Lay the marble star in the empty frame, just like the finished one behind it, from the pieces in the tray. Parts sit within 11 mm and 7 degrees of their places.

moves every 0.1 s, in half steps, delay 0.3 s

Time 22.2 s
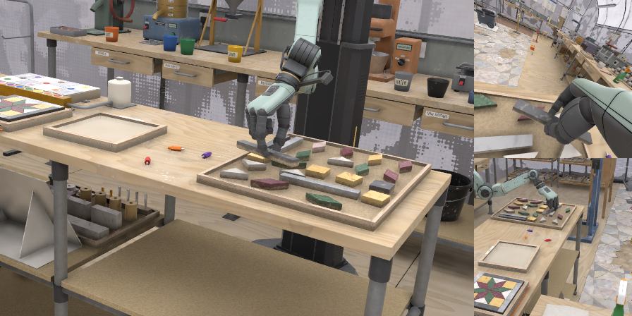C518 R526612617507598483416496445006t519538648i523573650m508554575r486552567e557585727

R395498574503532500500
R395500574503532500500
R394500572500534500500
R395500574501534502500t507530489
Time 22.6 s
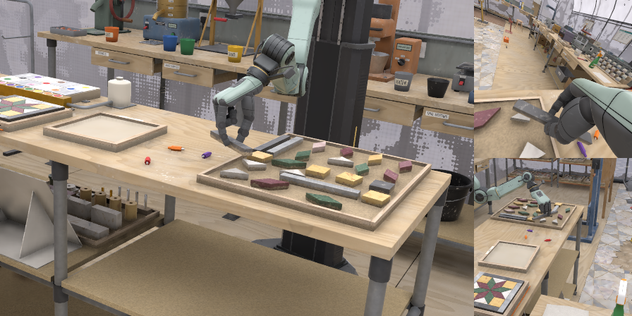C518 R506612631503598481407496465006t519538648i523573650m508554575r486552567e550590734

R395498574501532502500
R395498574501532502500
R397502576501532502500
R397504573501532502500
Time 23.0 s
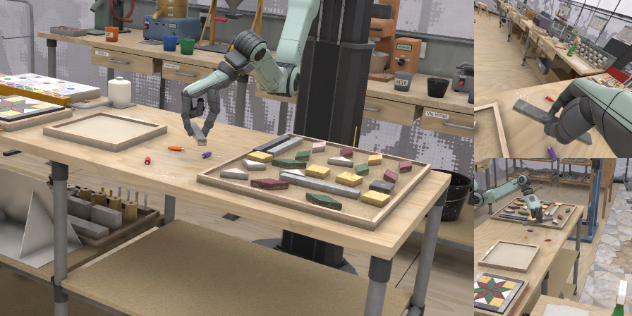C518 R480612649498598482400496492007t520538648i523573650m508554575r486552567e543592739

R399506572501532502500
R402508569501532502500
R410512563501528502500
R420514557501524502500
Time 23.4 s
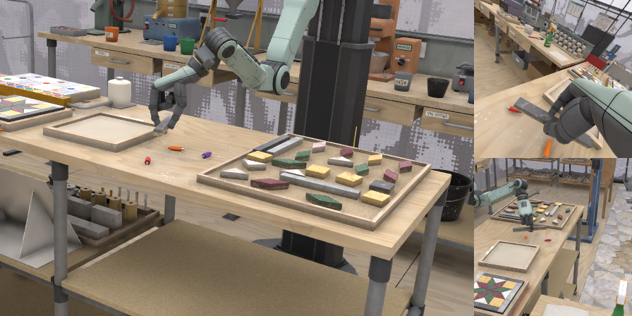C518 R460613664494598483401496513007t521538648i523573650m508554575r486552567e535591742

R434516549500522500500
R446512537500518500500
R460510526501512502500
R476508518501508502500
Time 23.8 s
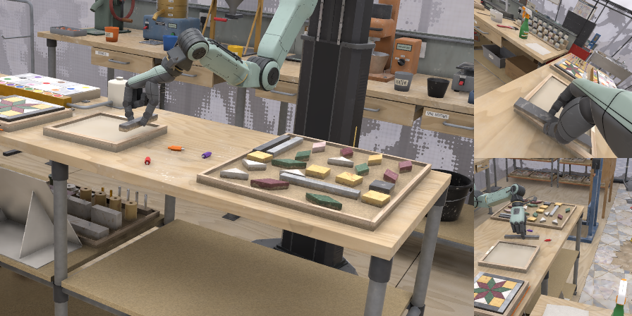C518 R438616680491598485407497536007t521538648i523573650m508554575r486552567e527589744

R487502510
R495498504
hold
hold
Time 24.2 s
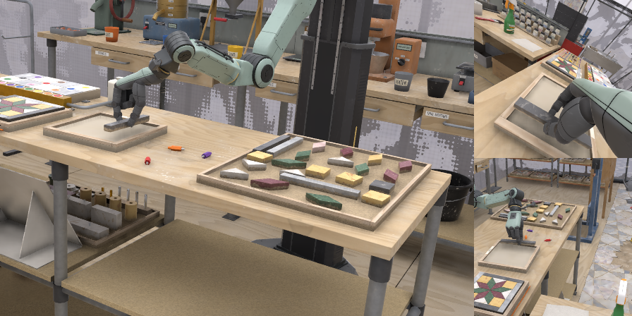C518 R430619685489598486410497544007t521538648i523573650m508554575r486552567e522587744

R502500499501502502500
R501510502
R502520503501500502500
R502524503
R501522502
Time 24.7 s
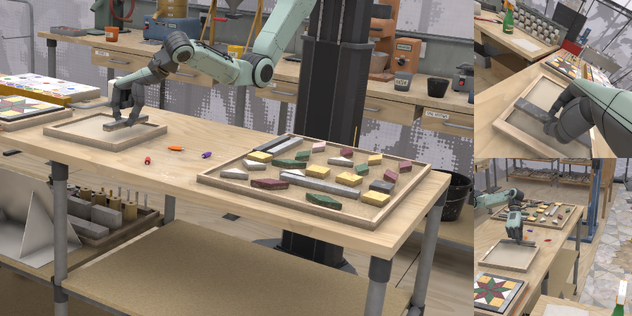C518 R429619685489598486410496544007t521538648i523573650m508554575r486552567e522587744

R500516500
R499510498
R499504498
R500502500
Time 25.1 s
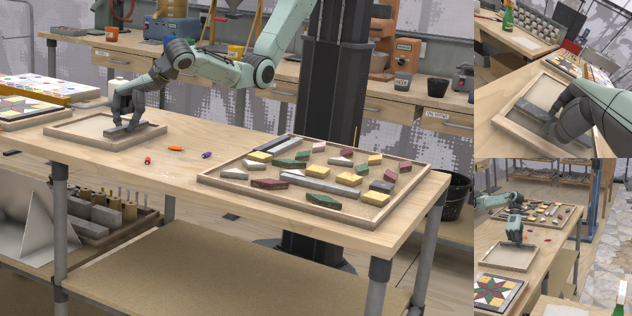C518 R430624686488598487410495544007t521538648i523573650m508554575r486552567e523588745

hold
hold
R502500499t505523492i503478491
Rt501508498i500492498
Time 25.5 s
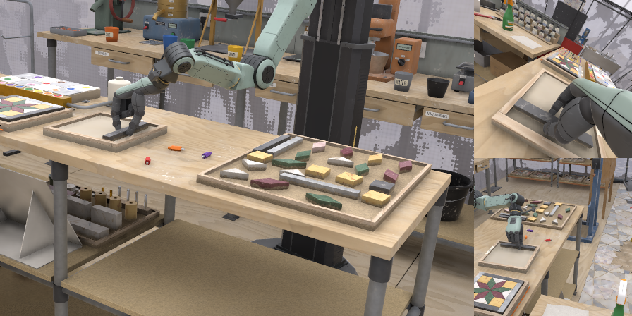C518 R429626685488598487411495544007t521538648i523573650m508554575r486552567e523588745

Rt500499500i499500500
Ri499500500
Rt500499500i500500499
Ri500500499
Rt500498500i500502500
Rt501496500i500503500
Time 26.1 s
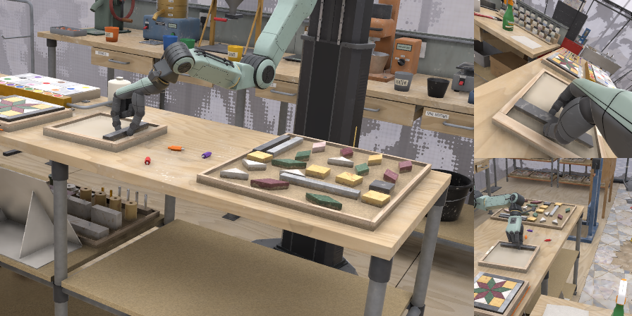C518 R430626685488598487410495544010t520536649i522575651m508554575r486552567e523588745

Ri500503500
Rt500499500m500499503r500499503
R500500503500500497500i499501500m500498508r500498506
R498498504497500490500t499501500m500499510r500499506
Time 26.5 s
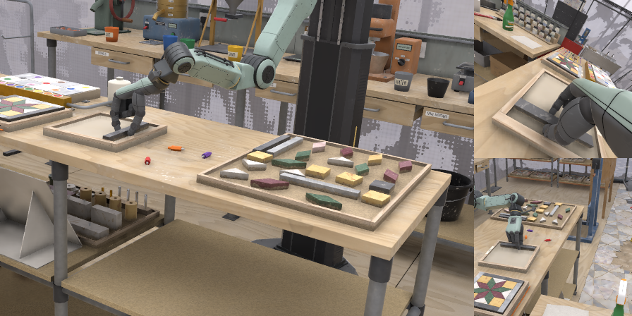C518 R430626685488598487411495544014t521533649i522578650m508554575r486552567e523588745

R498494507491500482500i499500500m500499508r500499507
R496492508486500475500i499500500m500500503r500499506
R496492511486500473500m500500503r500498505
R497492510486500473500t499500500m500500503r500499503
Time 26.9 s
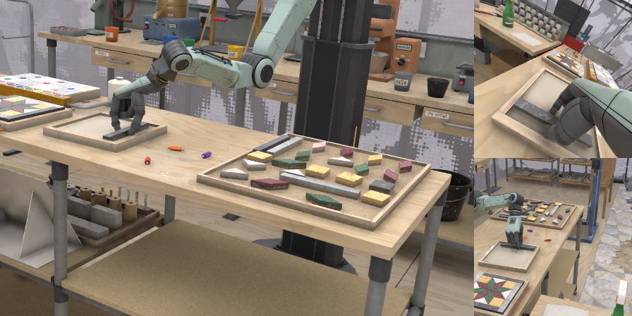C518 R430626686491599486410498544014t521533649i522579650m508552583r486550572e522587745

R499494508488500474500
R501494504490500477500m500501502
R507496502491500482500
R516498495
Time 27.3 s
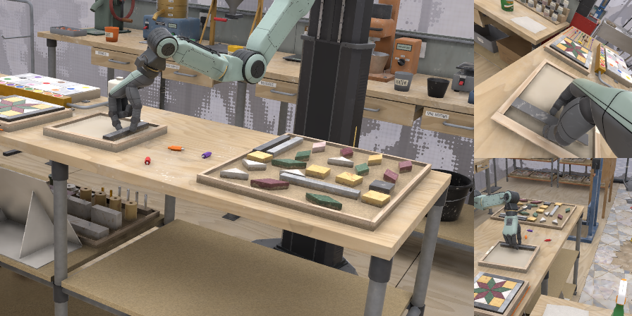C518 R430624687513596475413523543014t520533649i521579650m508552588r487549579e516584747

R524500489
R524500489
R517500492i500498500
R509500495
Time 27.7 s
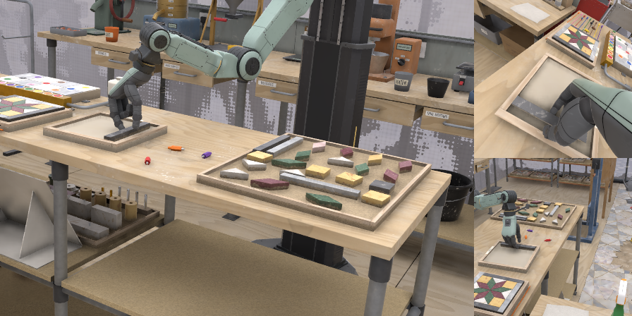C518 R433623687522593470416534542015t519533649i521581650m508552590r486549579e512583748

R504498499i499497499
R500494500
R498486501i500497499
R498478501
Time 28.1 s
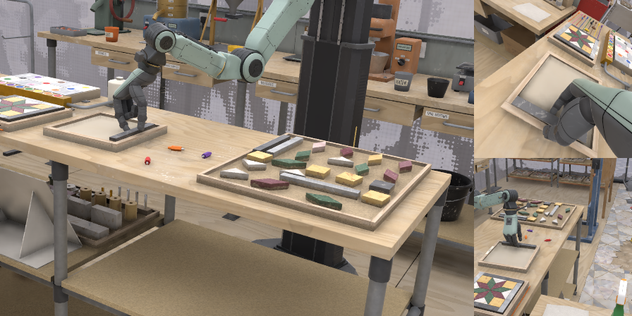C518 R436623685522593470416534542015t519533649i520581651m508552590r486549579e514584747

R500476500i500499500
R500478500i500501500
R500484500
R500490500
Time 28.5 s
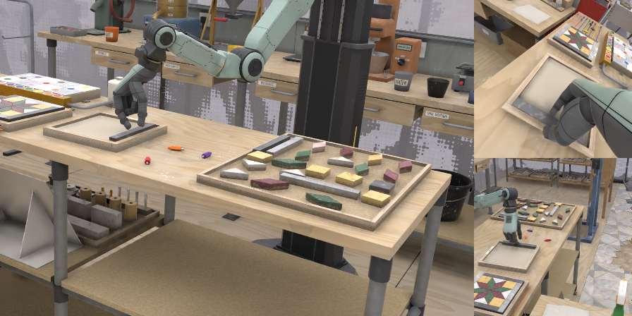C518 R436620686522593470416534542014t519533649i521578650m508552590r486549579e514583747

R499494498
hold
hold
hold
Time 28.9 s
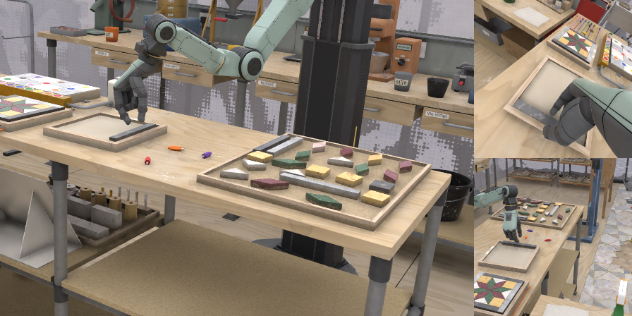C518 R436617685522593470416534542014t519533649i521579650m508553590r486549579e513582746

R520496487503492500500t500499500i499502500
R542490472504484502500
R565486457504478505500
R582486446505470506500
R595488436505464506500
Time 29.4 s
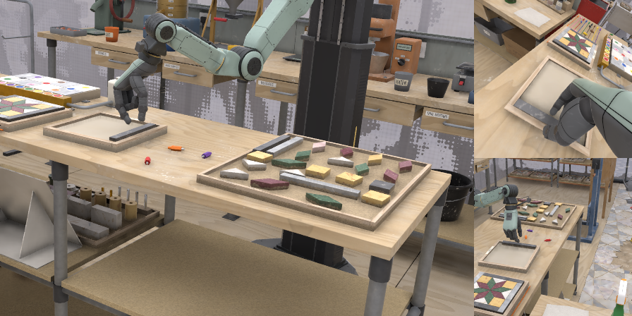C518 R437616684523593471415534540014t519533649i520579650m508553590r486549579e513582745

R601488431505464506500
R603492430506462508500
R603496430506462508500
R604498432503462508500
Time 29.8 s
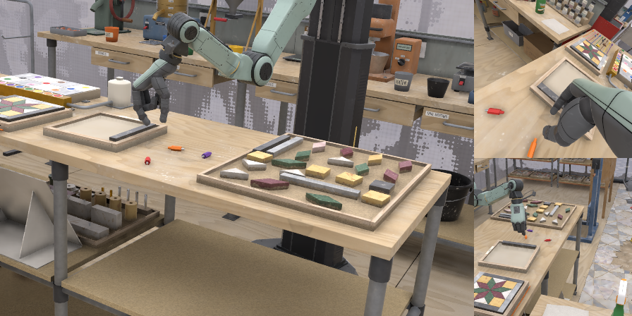C518 R454613673524595480407528521016t519532649i520580650m508553590r486549579e522585742

R604498432502462509500
R604500432502462509500
R605500430501462507500
R604500432501462507500
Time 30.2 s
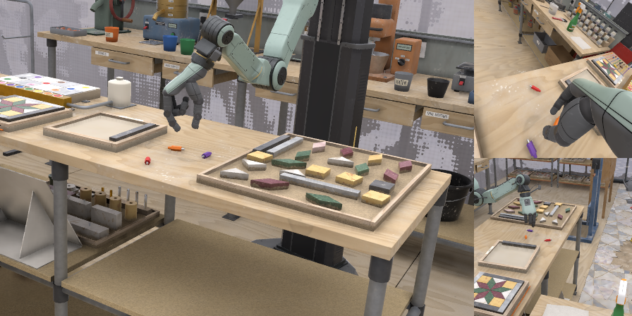C518 R477612658522597491402521495016t519532649i520580650m508553590r486549579e533587737

R604500432499462508500
R605500433499464508500
R605498433497464510500
R605500433497462510500
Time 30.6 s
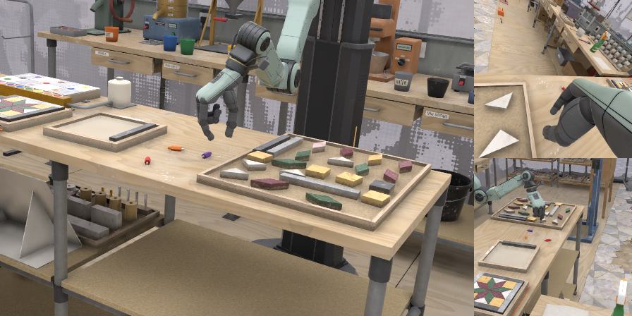C518 R501612643516599498407515467016t519532649i520580650m508553590r486549579e544587732

R605502433496462508500
R601506434496464508500
R598510437495466506500
R591512441495468506500
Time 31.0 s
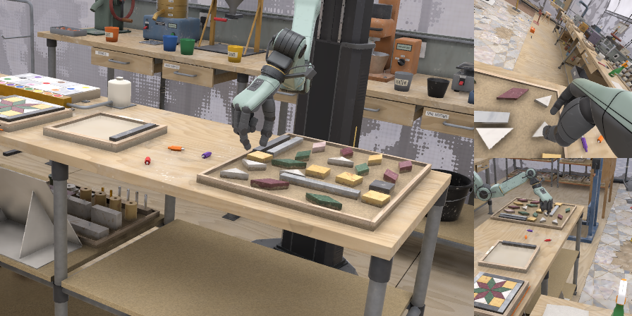C518 R524612628508600501419508441016t519532649i520580650m508553590r486549579e554586727

R582514449495470506500
R567514456494476505500
R554514465494480502500
R539510475496486501500
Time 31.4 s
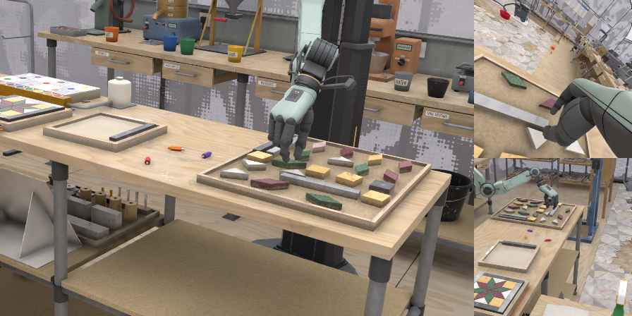C518 R546614614502600501438502422016t519532649i520580650m508553590r486549579e562582722

R526508482496490501500
R513506490
R503502498
hold
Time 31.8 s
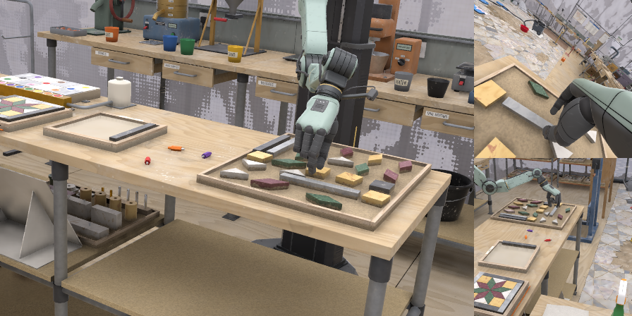C518 R558617606498600498451497413016t519532649i520580650m508553590r486549579e567580720

R500500500
hold
hold
R498514501500498500500
R498528501
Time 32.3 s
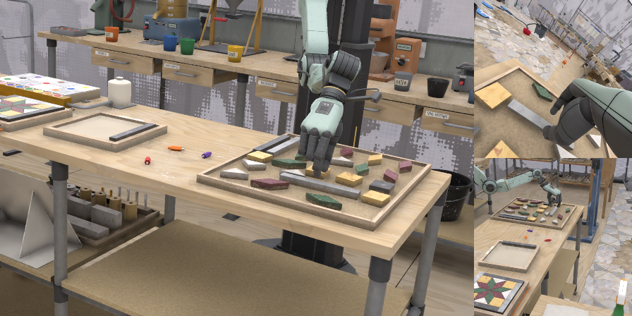C518 R560618605498600497453496412016t519532649i520580650m508553590r486549579e567580719

R498532501
R500528500
R500522500
R500514500
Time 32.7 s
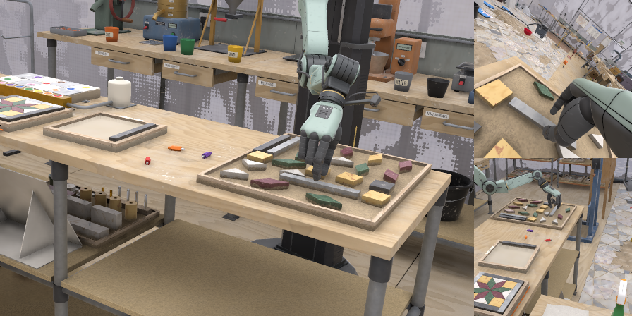C518 R560621605498600497454496411016t519532649i520580650m508553590r486549579e567580720

R500508500
hold
hold
R500500500
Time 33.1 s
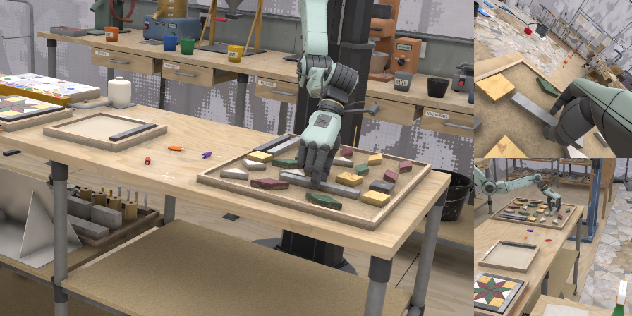C518 R560626605498600497454496411016t519532649i520580650m508553590r486549579e567581721

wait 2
Rt500502500
Rt500506500i500496500
Rt500509500i501493501
Rt500505500i501490501
Rt500502499i500499499m500500499
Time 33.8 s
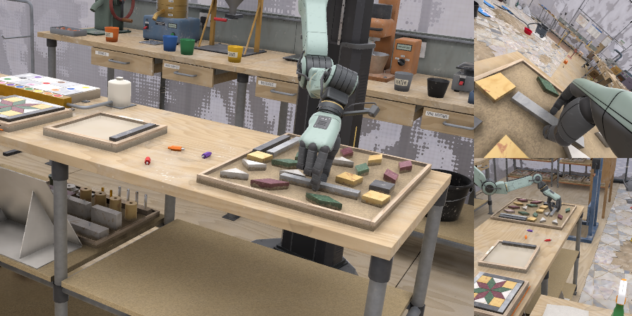C518 R560627605498600497454496412015t519533649i520580650m508553590r486549579e567581721

Rt501511496i501492496m500500497r500500498
Rt503522492i503483492m500499496r500500496
Rt503524491i504478491m500500496
Rm500500496r500500497
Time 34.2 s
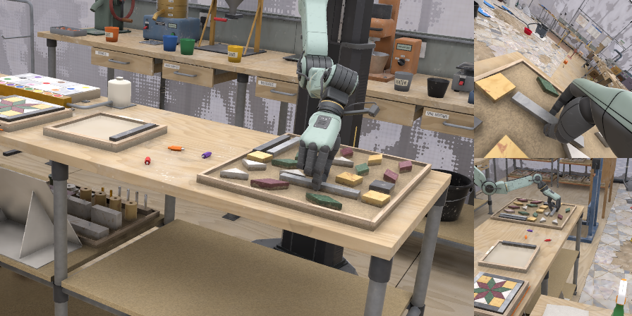C518 R560627605498600497454496412009t519536649i521575650m508553589r486549579e567581721

Rt503523492i504477492m500500496r500500497
Rm500500496r500500497
Rm500500496r500501497
R500494500m500500496r500501497
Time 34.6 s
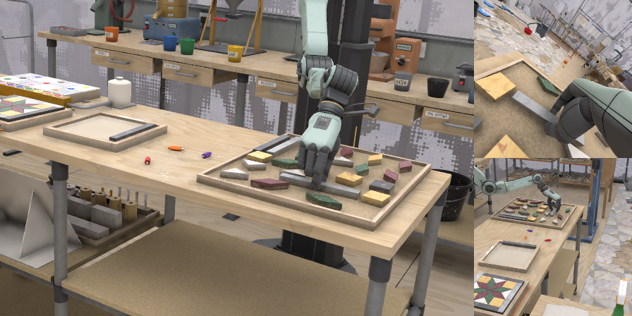C518 R560627605498600497454496412006t520539648i521575649m508553584r487549575e567581721

R498474501
R495454504m500500497r500501497
R470448516
R438452531m500501498r500501498
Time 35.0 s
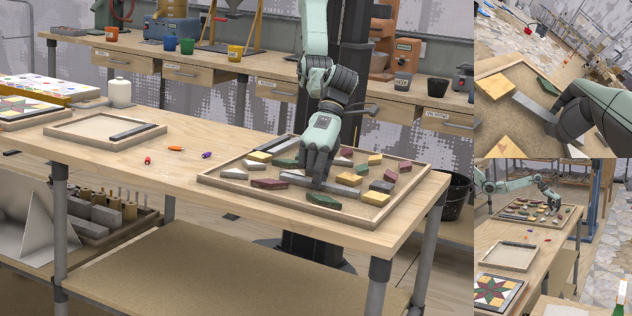C518 R560627605498600497454496412006t520539648i521575649m508553580r486550571e567581721

R412462543
R397474550
R392484554
R392490554501498502500
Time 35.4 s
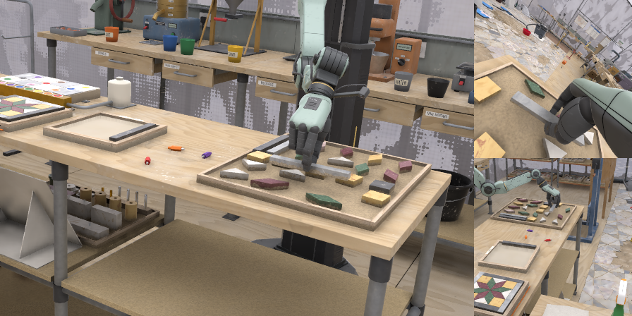C518 R551615609498600496454496412006t520539648i521575649m509553576r486551568e564582722

R392494554
R391494552
R389498553
R392498554
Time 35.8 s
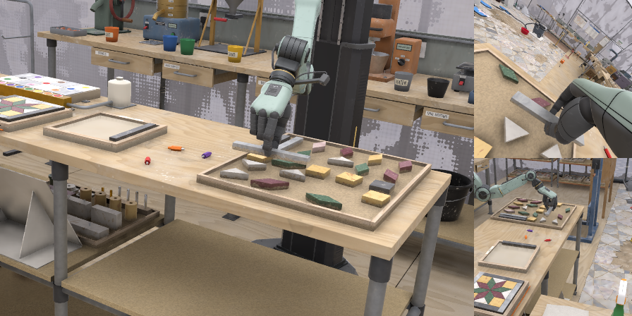C518 R530612619498600496454496411006t520539648i521575649m508554576r486551568e554588730

R393500555
R392498554500500500500
R393498551
R393498551
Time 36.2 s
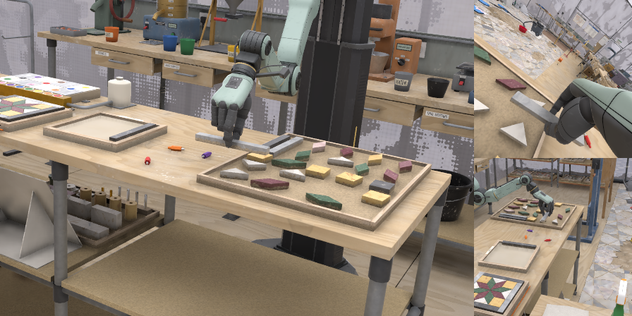C518 R503612633498600497455496411006t520539648i521575649m508554576r486551568e544590736

R392498554
R392496554
R392498554
R392498554
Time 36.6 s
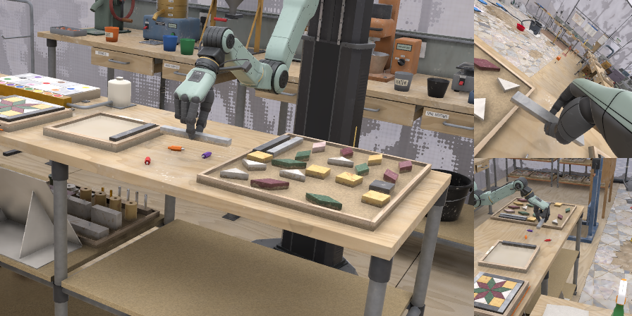C518 R479612644498600496455496411006t520539648i521575649m508554576r486551568e534590741

R394498552
R394500552501498502500
R392502554
R392504554
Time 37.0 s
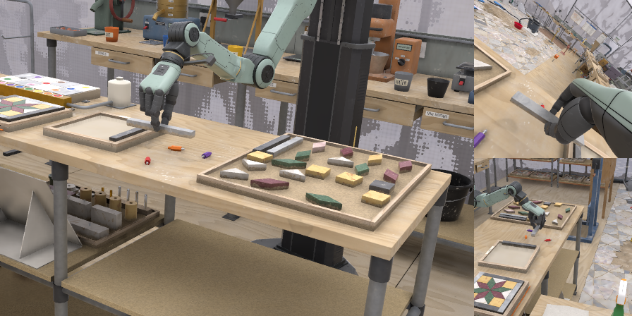C518 R458612655499600496455496411006t520539648i521575649m508554576r486551568e523587745

R394506552
R400508550
R409512546
R420514540
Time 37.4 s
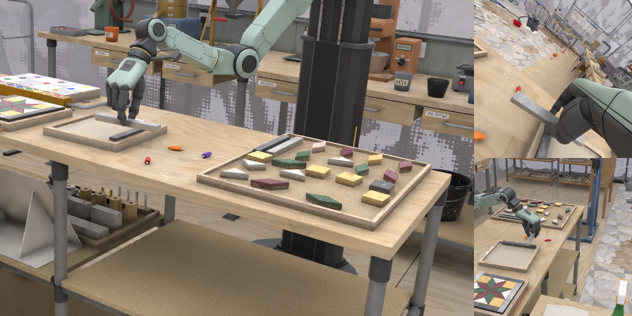C518 R431613668499600497456497410006t520539648i521575649m508554576r486551568e509581748

R432512533
R445512527
R460510521
R473508514
